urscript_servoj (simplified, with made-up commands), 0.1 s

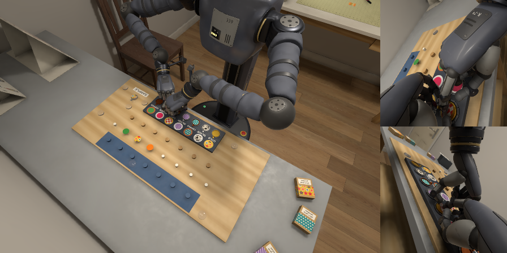R joints 52 57 -90 133 12 -33 50, 386 -56 835, 20 28 -94, 56 75 34, 0, tips 33 78 94, 29 110 121, 5 41 64, -10 37 58, -22 37 55. L joints 83 30 -108 125 36 -61 73, 416 0 847, 0 0 -100, -79 61 0, 20, tips 17 -22 106, 17 -72 108, 6 -43 74, -10 -41 65, -21 -39 59. Torso joints 663. Base. Camera 785 421 1582, -41 -36 -84, -67 74 1
right: servoj([0.9099, 1.0033, -1.5784, 2.3157, 0.2113, -0.5749, 0.8714])
right: rq_move(255)
right: set_thumb([0.033, 0.078, 0.094])
right: set_index([0.029, 0.110, 0.121])
right: set_middle([0.005, 0.041, 0.064])
right: set_ring([-0.010, 0.037, 0.058])
right: set_little([-0.022, 0.037, 0.055])
left: servoj([1.4496, 0.5278, -1.8784, 2.1746, 0.6361, -1.0706, 1.2800])
left: rq_move(201)
left: set_thumb([0.017, -0.022, 0.106])
left: set_index([0.017, -0.072, 0.108])
left: set_middle([0.006, -0.043, 0.074])
left: set_ring([-0.010, -0.041, 0.065])
left: set_little([-0.021, -0.039, 0.059])
set_torso([0.663])
set_base([0.000, 0.000, 0.0000])

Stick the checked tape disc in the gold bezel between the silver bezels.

right: servoj([0.9159, 1.0061, -1.5806, 2.3104, 0.2195, -0.5674, 0.8670])
right: set_middle([0.005, 0.040, 0.065])
right: set_ring([-0.009, 0.037, 0.059])
right: set_little([-0.021, 0.037, 0.055])
left: servoj([1.4500, 0.5240, -1.8766, 2.1715, 0.6390, -1.0715, 1.2795])
left: rq_move(202)
left: set_index([0.017, -0.071, 0.108])
left: set_little([-0.022, -0.039, 0.059])
set_base([0.000, 0.000, -0.0001])
